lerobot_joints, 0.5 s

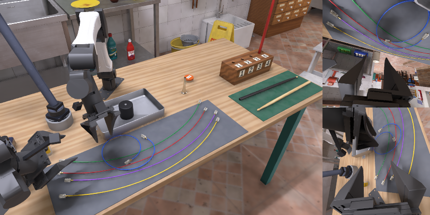R joints -27 -25 138 86 39 97, 234 -210 158, 16 78 -60, 77 -48 -42, 75. L joints 65 24 77 50 108 30, 285 -105 124, 47 -29 -84, 50 87 -1, 49. Camera 651 -559 695, -27 73 -63, 94 35 0
{"right_j1.pos": -26.8, "right_j2.pos": -24.7, "right_j3.pos": 138.0, "right_j4.pos": 86.0, "right_j5.pos": 39.5, "right_j6.pos": 97.3, "right_grip.pos": 100, "left_j1.pos": 64.8, "left_j2.pos": 23.8, "left_j3.pos": 77.3, "left_j4.pos": 50.1, "left_j5.pos": 107.6, "left_j6.pos": 30.4, "left_grip.pos": 65}

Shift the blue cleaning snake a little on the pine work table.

{"right_j1.pos": -26.8, "right_j2.pos": -24.7, "right_j3.pos": 138.0, "right_j4.pos": 86.0, "right_j5.pos": 39.5, "right_j6.pos": 97.3, "right_grip.pos": 100, "left_j1.pos": 64.8, "left_j2.pos": 24.6, "left_j3.pos": 78.1, "left_j4.pos": 50.3, "left_j5.pos": 103.1, "left_j6.pos": 24.5, "left_grip.pos": 37}
